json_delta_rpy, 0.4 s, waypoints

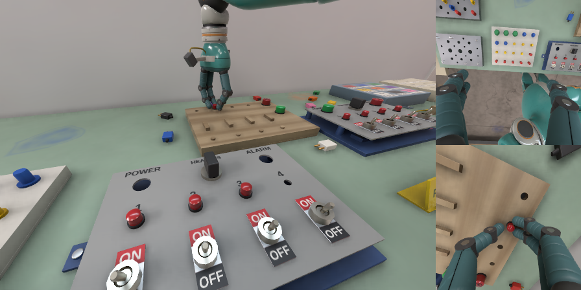R 615 -155 39, 0 -1 -100, 90 43 0, 13, tips 0 -16 146, 12 15 147, -12 14 147. L 306 315 391, 0 0 -100, 0 -100 0, 126, tips 0 75 145, 12 -74 147, -12 -74 147. Base. Head -18 33. Camera 192 -27 184, 80 -26 -55, -30 -95 0

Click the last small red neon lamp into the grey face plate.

{"right": {"position": {"x": 0.4, "y": 0.1, "z": -1.0}, "rotation": {"roll": 0.0, "pitch": -0.1, "yaw": 0.0}, "grip": 0.00, "thumb": {"thumb_x": 0.0, "thumb_y": 7.7, "thumb_z": 0.0}, "index": {"index_x": 0.0, "index_y": -7.9, "index_z": 0.0}, "middle": {"middle_x": 0.0, "middle_y": -5.7, "middle_z": 0.1}}, "left": {"position": {"x": 0.4, "y": 0.0, "z": -0.1}, "rotation": {"roll": -0.1, "pitch": 0.2, "yaw": 0.0}}, "base": {"forward": -0.6, "left": -0.1, "turn_left": 0.0}, "head": {"pan": 0.0, "tilt": -0.1}}
